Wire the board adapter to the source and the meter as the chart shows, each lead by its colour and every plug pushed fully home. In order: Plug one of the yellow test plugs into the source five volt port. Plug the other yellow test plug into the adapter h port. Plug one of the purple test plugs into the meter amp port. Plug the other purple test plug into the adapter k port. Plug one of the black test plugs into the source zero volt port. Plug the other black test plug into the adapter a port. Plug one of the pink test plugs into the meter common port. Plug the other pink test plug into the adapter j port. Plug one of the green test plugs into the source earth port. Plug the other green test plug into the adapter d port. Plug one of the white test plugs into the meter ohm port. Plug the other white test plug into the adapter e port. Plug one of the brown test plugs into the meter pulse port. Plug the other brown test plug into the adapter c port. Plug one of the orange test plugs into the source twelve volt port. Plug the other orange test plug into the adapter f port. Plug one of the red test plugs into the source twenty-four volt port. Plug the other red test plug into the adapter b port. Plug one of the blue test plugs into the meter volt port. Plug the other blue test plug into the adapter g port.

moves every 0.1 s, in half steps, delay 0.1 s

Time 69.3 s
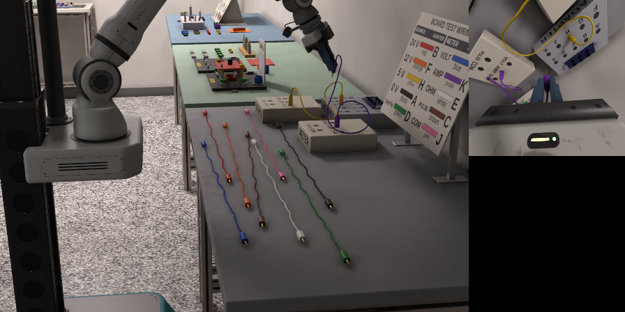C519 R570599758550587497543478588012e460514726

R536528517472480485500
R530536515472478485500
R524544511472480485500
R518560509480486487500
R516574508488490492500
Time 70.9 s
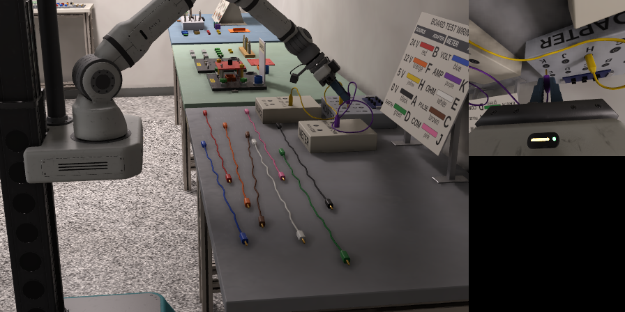C519 R582624763565574486521501598012e473530737

R500510498
R500510498
R498508500
R500506500
hold
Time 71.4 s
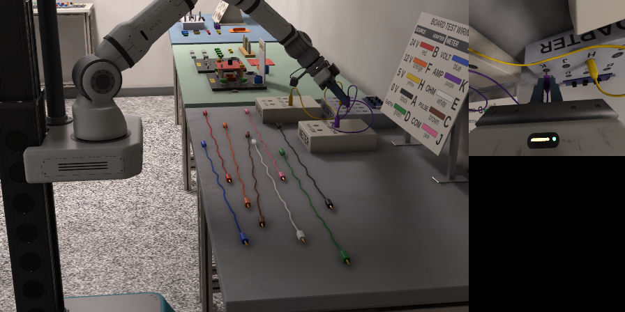C519 R582626763565574486521501598012e474531738

hold
R500510500
R498520500
R498526500
R500526500
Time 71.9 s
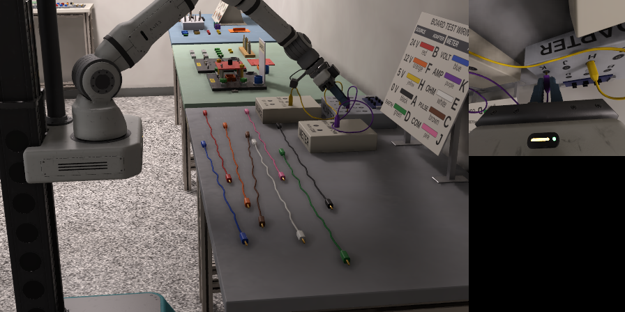C519 R582628764566574486521501598012e475532738

R498526500
R500530500
hold
hold
R500512500
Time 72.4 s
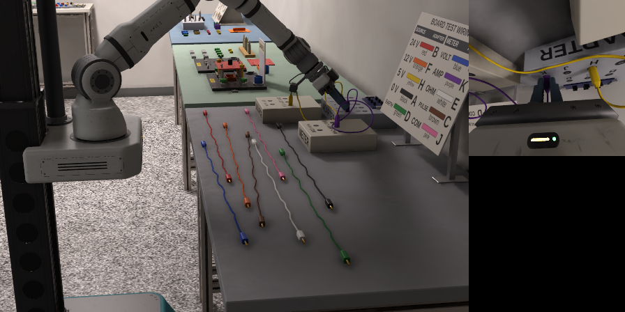C519 R582630764567573486521500598012e476533739

R500504500
R500498500
R500494500
hold
hold
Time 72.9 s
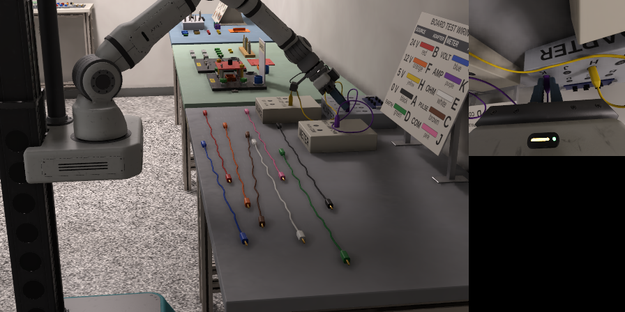C519 R582630764565574486521501598012e475533738

hold
R500496500500500500510
R498498500500500500509
hold
hold
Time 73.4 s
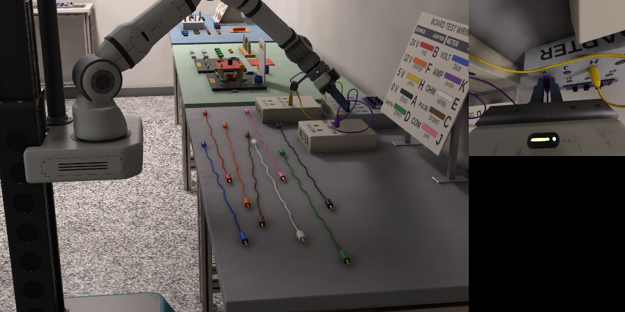C519 R582630764565575486521501598011e475533738

R500502498
hold
hold
hold
R496470502
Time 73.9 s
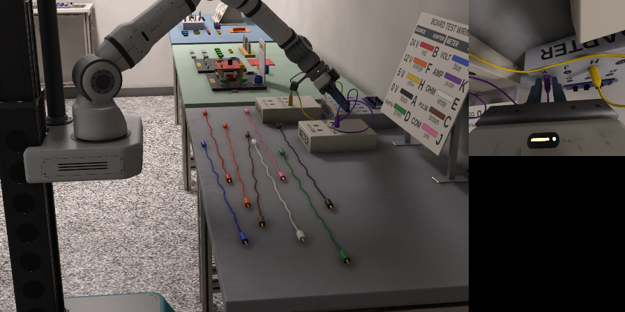C519 R582630763565575486521501598020e475533738

R492442502502502502500
R486428502510510510500
R486434500521518517500
R486436502525520521500
R482436503525520521500
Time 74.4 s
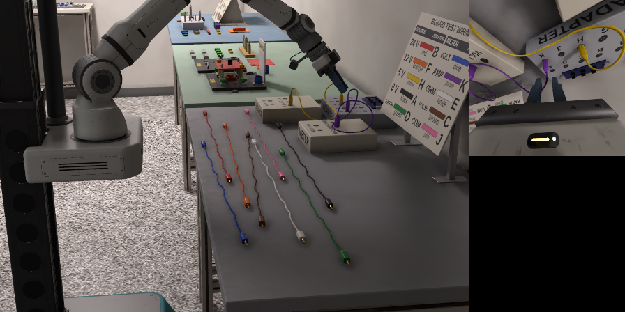C519 R579615764557581488530493595020e471526736

R478434505525520521500
R476436503525520521500
R472438501525520521500
R468440499525520523500
R462442499527520523500
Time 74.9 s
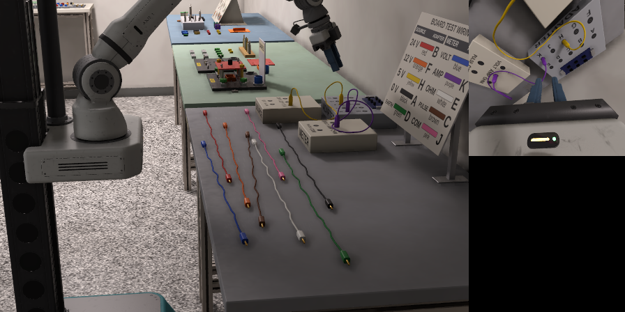C519 R573598764539592499549481585020e468521731

R454448495527520521500
R444460492525520521500
R436476488525520523500
R434496488525520523500
R434512486525520521500
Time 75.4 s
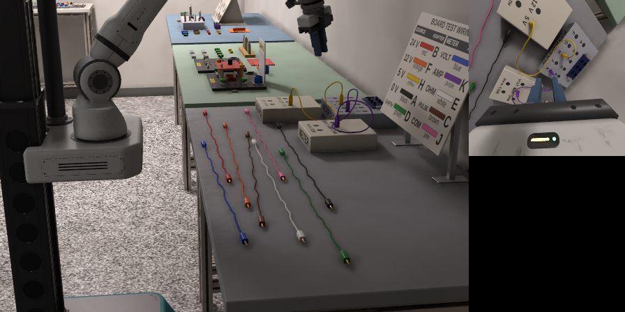C519 R559588763520597516568474569020e461514724

R434526486525520521500
R438532486525520521500
R442538488525520523500
R446544492525520523500
R452548495525518521500
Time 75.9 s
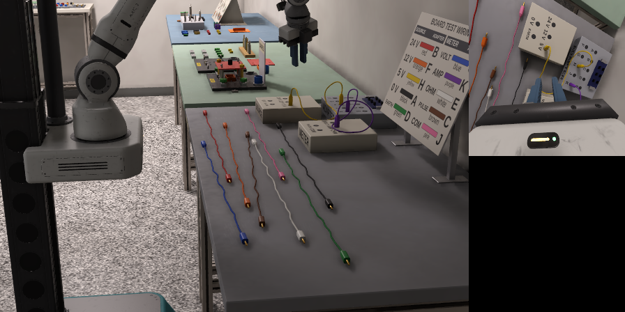C519 R542596759506593535584477548020e455508717

R458552497525518521500
R464556499525520523500
R468560501525520523500
R474562503525520521500
R480562507525520521500
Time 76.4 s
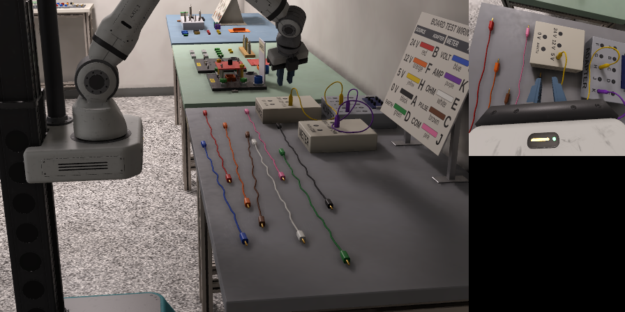C519 R532611759496583555595486527020e457509713

R486562508523520521500
R492562508523518519500
R494556508516514514500
R496546506510508510500
R498526504
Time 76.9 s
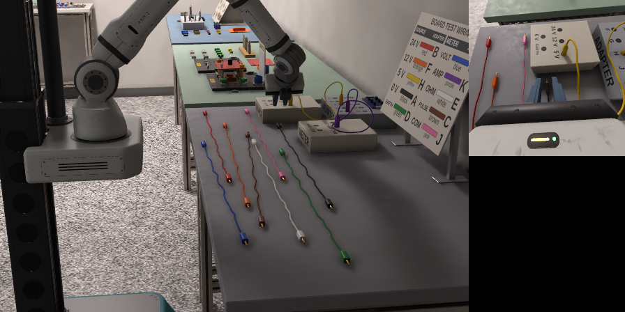C519 R529627761493571570599499511020e468517711

hold
hold
hold
R500518502
R498540502
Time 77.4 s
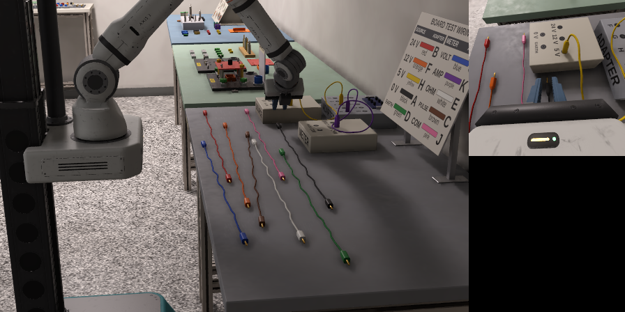C519 R529629761493570571599500510020e471519711

R498556502500498500500
R498558502
R500548500
R500532500
R500516498
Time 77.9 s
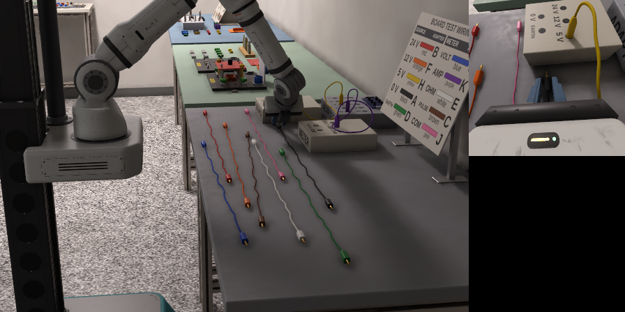C519 R529642762492570571599500511020e478526713

hold
hold
hold
R500500500500500500480
hold
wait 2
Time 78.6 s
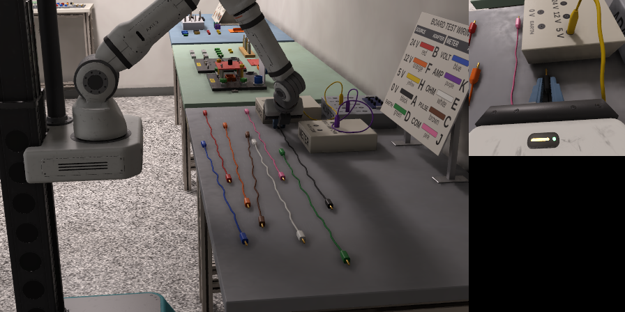C519 R529644762492570571599500511012e479528713

hold
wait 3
R498478500498496496500
R500456500494490490500
R500446498487484482500
R500446498483478478500
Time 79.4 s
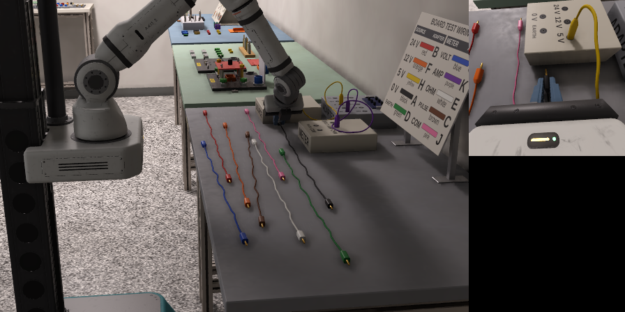C519 R529639762492571570599497514011e476525713

R500446500481476475500
R500446500481476475500
R500446500481476475500
R502446502481478475500
R500444502481478475500
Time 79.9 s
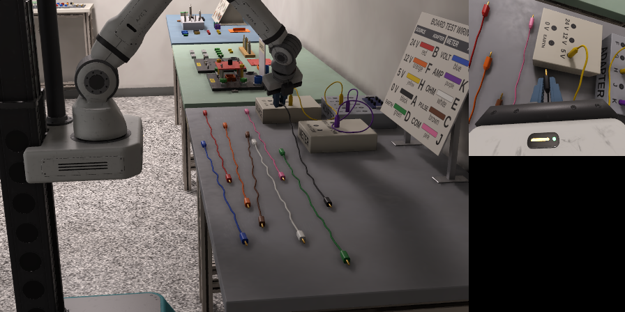C519 R529625761496583556591479537011e464514715

R500444504481476475500
R500446506483476474500
R500446508483476474500
R500446510481478475500
R500446514481478475500
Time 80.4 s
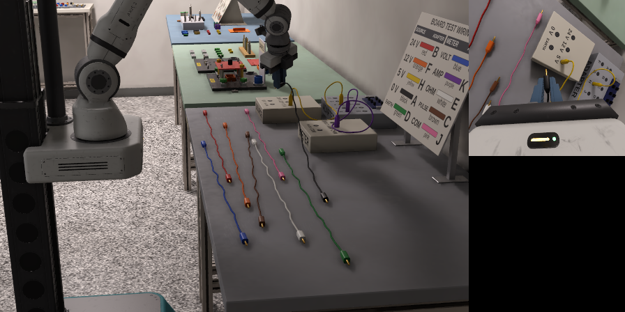C519 R529611763507590542574467559011e451505717

R499448520481476475500
R497450522481476475500
R495454528481478475500
R495460534481478475500
R495468542481476475500
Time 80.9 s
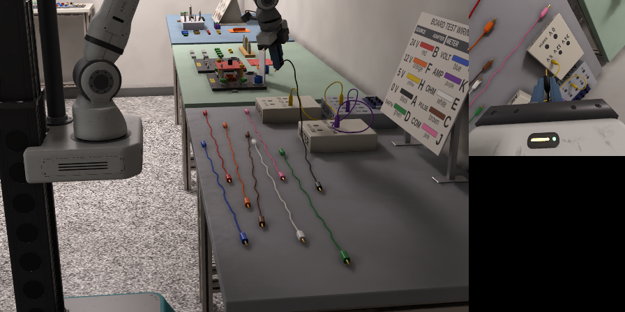C519 R528597768522593529550464578011e439500719

R493478546483476476500
R491488550483476474500
R491496552481476475500
R490504554481478475500
R491512552483478474500
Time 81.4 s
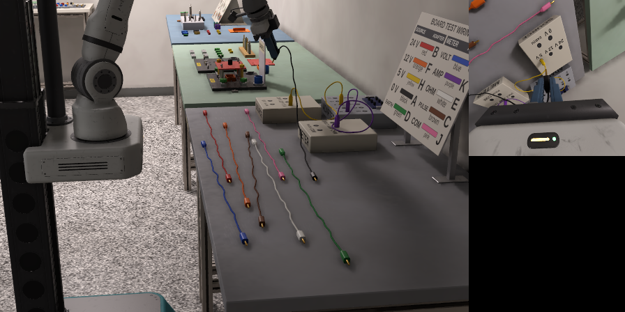C519 R526592780538590520523470592011e434499723

R493520546483476474500
R493528542481476475500
R495536538481478475500
R497542534481478475500
R499546524481476475500
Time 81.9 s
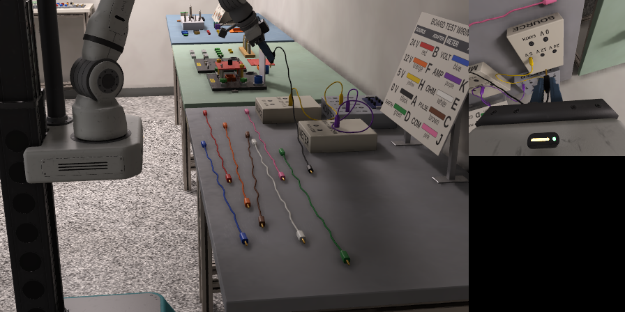C519 R525598793555582515497483599011e434501731

R499550520483476474500
R496566516487482480500
R496578516492490488500
R498574512
R500556508500498498500
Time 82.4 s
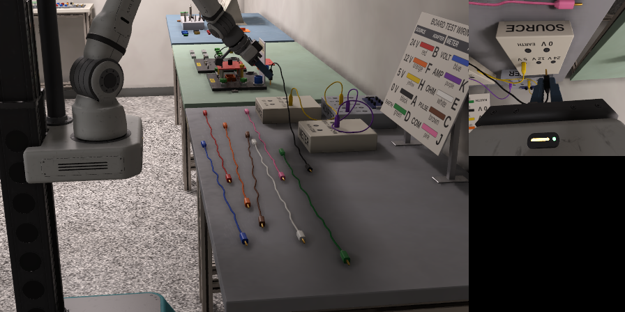C519 R524614798567573516479499598011e439507741

R498530502
R500510500
hold
hold
hold
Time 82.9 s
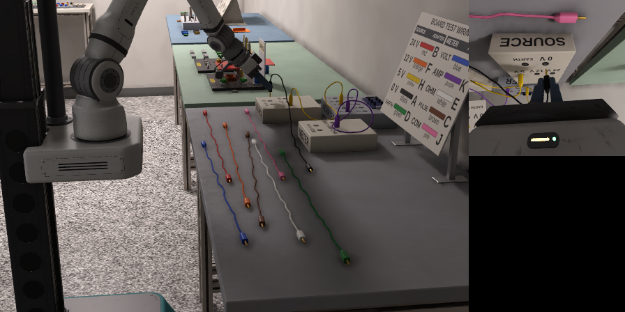C519 R524622799567572516478499597011e442510745

hold
R498500500
R498506500
R500510500
R500512500
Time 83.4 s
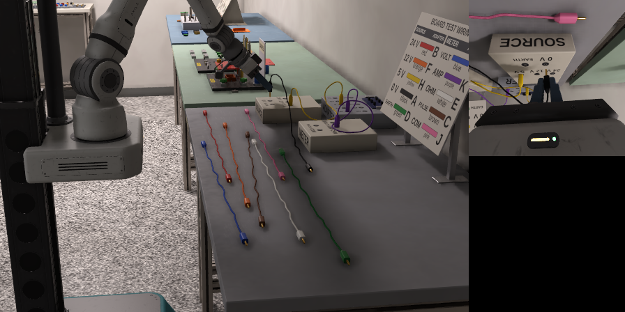C519 R524623799567572516478499597011e442510745

R500512498
R500512498
R500510500
R500510500
R498508500
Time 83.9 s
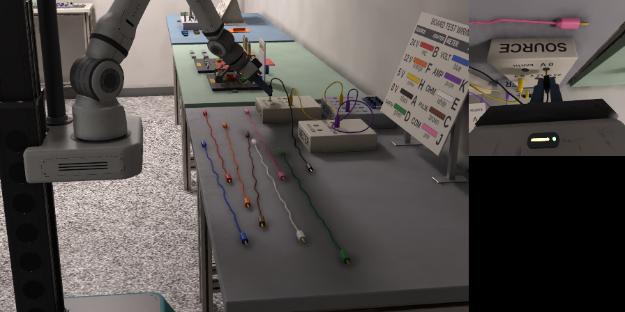C519 R524626799567572516478499597011e444512747

R500506500
hold
hold
R500510500
R500520500
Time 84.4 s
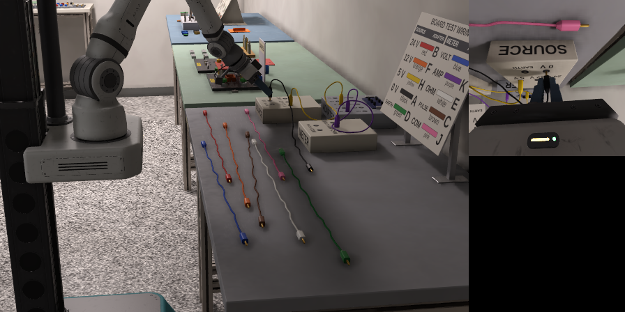C519 R524627799568572516478499597011e444512747

R500526500
R500526500
R500528500
R500528500
hold
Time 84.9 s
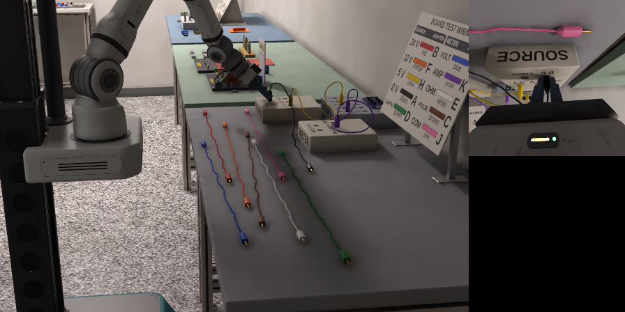C519 R524630799569570517478499597011e446514749

hold
R500514500
R500504500
R500500500
R500496500
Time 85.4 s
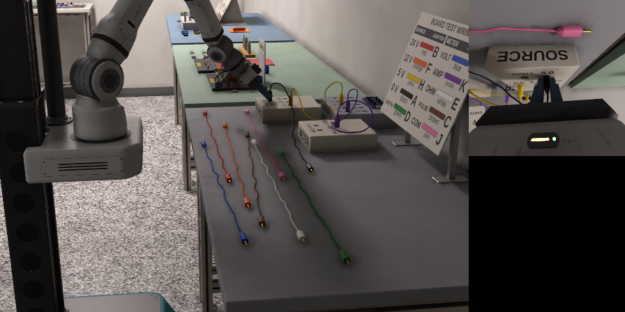C519 R524630799568571516478499597011e446514749

hold
hold
R498498500500500500510
R498500500500500500509
hold
hold
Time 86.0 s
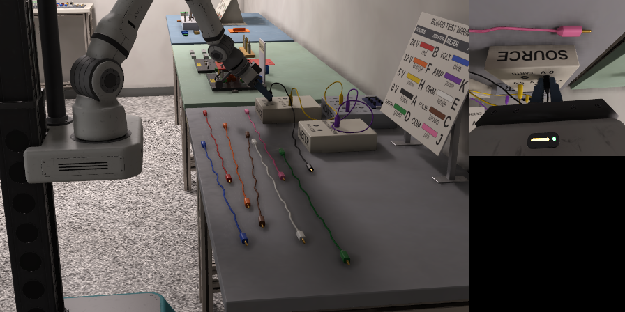C519 R524630799567572516478499597015e446514749

R500500498
hold
hold
hold
R496470500
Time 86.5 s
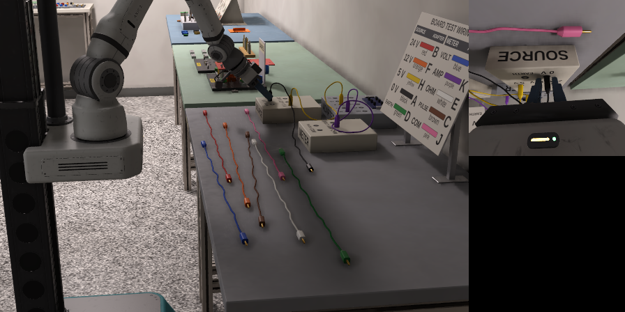C519 R524630799567572516478499597020e446514748

R490438496496498498500
R488418490484494494500
R489418482470492491500
R493422468464492493500
R495428452462492495500
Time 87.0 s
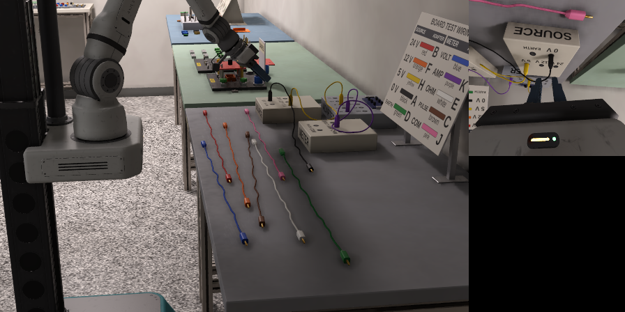C519 R522613796570571508474515595020e438507742

R502440436462490495500
R508456426460490497500
R512472418460492501500
R514482414462492503500
R513492412462492505500
